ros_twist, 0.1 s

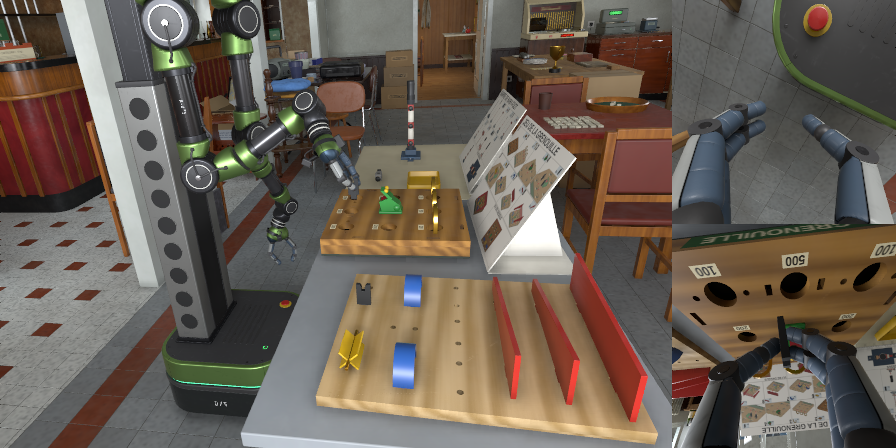R 499 -199 878, 51 4 -86, -1 100 4, 3, tips 0 -10 145, 12 9 147, -12 10 146. L 126 280 381, 22 -11 -97, -93 -34 -17, 40, tips 0 29 146, 12 -28 147, -12 -28 147. Base. Camera 677 -1359 1284, -18 90 -40, 98 16 -7

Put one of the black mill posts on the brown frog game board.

right_twist: {linear: {x: -0.029, y: 0.130, z: -0.050}, angular: {x: 0.02, y: -0.02, z: 0.05}}
right_gripper: {position: 0.000}
right_thumb: {thumb_x: 0.000, thumb_y: 0.000, thumb_z: 0.000}
right_index: {index_x: 0.000, index_y: 0.000, index_z: 0.000}
right_middle: {middle_x: 0.000, middle_y: 0.000, middle_z: 0.000}
left_twist: {linear: {x: 0.000, y: 0.003, z: -0.002}, angular: {x: 0.00, y: 0.00, z: 0.00}}
left_gripper: {position: 0.040}
left_thumb: {thumb_x: 0.000, thumb_y: 0.000, thumb_z: 0.000}
left_index: {index_x: 0.000, index_y: 0.000, index_z: 0.000}
left_middle: {middle_x: 0.000, middle_y: 0.000, middle_z: 0.000}
cmd_vel: {linear: {x: 0.000, y: 0.000}, angular: {z: 0.00}}
